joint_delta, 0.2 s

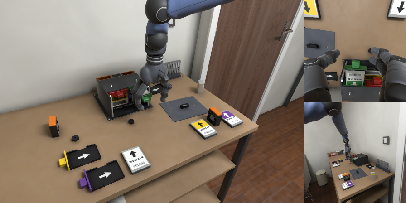R joints 105 26 -115 101 -69 7 76, 778 -96 915, 5 0 -100, 4 100 0, 88, tips 0 -56 176, 15 55 178, -15 54 178. Torso joints 692. Base. Camera 187 274 1388, 70 -44 -56, -51 -86 4

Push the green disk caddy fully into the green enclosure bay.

R497526495504498508473501t500500500i500500500m500500500 B500500500
